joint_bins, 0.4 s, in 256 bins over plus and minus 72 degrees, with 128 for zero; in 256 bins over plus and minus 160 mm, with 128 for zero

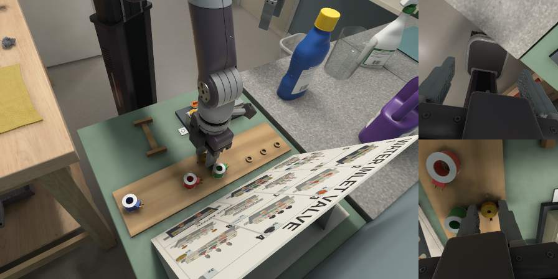R joints 28 59 20 75 0 26 88, 458 -398 30, -1 0 -100, -90 43 1, 31. L joints -22 25 24 101 0 30 22, 411 49 186, 0 0 -100, 0 -100 0, 94. Torso joints 841. Base. Camera 580 -714 536, -22 57 -79, 87 49 11

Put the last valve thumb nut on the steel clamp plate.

128 129 128 127 128 129 128 0 128 128 128 128 128 128 128 255 128 128 128 128
